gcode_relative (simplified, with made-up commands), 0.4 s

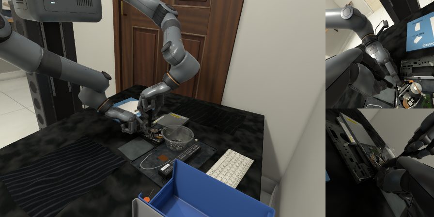R 419 6 511, 30 2 -95, 82 50 27, 0, tips 35 77 94, 29 110 121, 6 40 65, -13 37 60. L 480 46 618, 0 -7 -100, 80 60 -4, 7, tips 16 -34 123, 24 -57 124, 6 -59 124, -14 -43 56. Base. Camera 883 -468 960, -50 74 -44, 81 59 7

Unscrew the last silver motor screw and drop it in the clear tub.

T2 G91 G1 X-1.4 Y-2.6 Z1.3 A0.5 B-0.1 C34.1 S0.0
